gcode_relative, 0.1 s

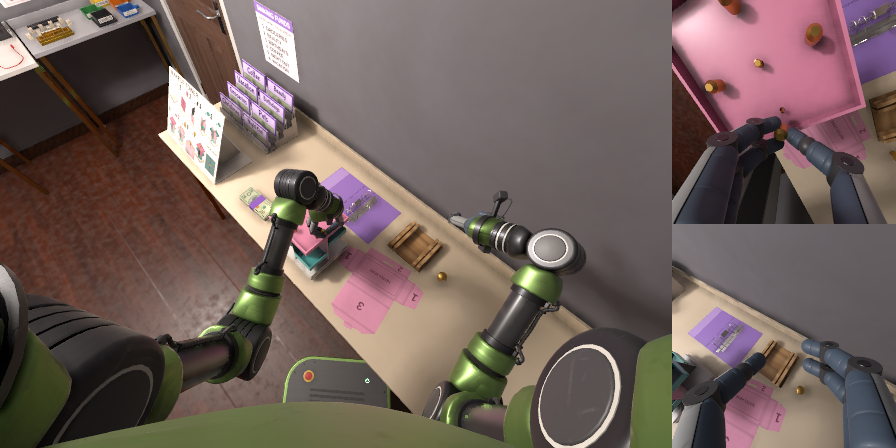R 497 -301 354, 70 -5 -71, -8 -100 -1, 39, tips 0 -29 145, 12 27 147, -12 28 147. L 497 65 237, -2 6 -100, 32 -95 -7, 2, tips 0 10 145, 12 -12 147, -12 -6 146. Base. Camera 100 4 971, 50 4 -87, 7 -100 0

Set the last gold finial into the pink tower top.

T1 G91 G1 X0.0 Y0.0 Z0.0 A0.0 B0.0 C0.0 S39.0
T2 G91 G1 X4.7 Y1.3 Z-0.9 A0.0 B0.0 C0.0 S0.0
